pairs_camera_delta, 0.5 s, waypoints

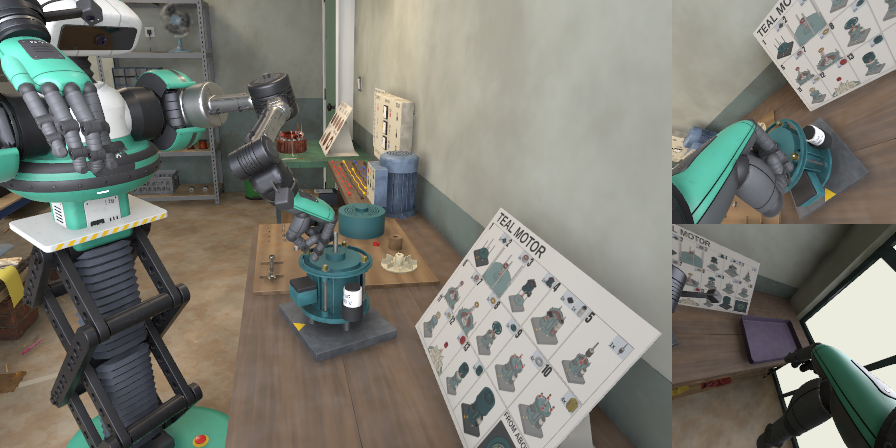R -313 -86 555, 0 94 35, 80 21 -56, 96, tips 15 -12 123, 21 106 124, 4 106 125, -13 107 122, -28 104 102. L -40 57 839, -6 87 49, -92 15 -37, 0, tips 21 -44 80, 17 -48 124, 6 -44 74, -10 -40 67, -22 -39 60. Base. Camera 539, 0 -94 -35

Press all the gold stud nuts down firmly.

R: position x=+0 y=+0 z=+0 ring ring_x=+0 ring_y=+0 ring_z=+0 | L: position x=-6 y=+9 z=+9 rotation rx=+0.7 ry=-0.2 rz=+0.7 thumb thumb_x=+0 thumb_y=-1 thumb_z=+0 index index_x=+0 index_y=+1 index_z=+0 ring ring_x=+0 ring_y=+0 ring_z=+0 little little_x=+0 little_y=+0 little_z=+0 | base forward=+0 left=+0 turn_left=+0.0
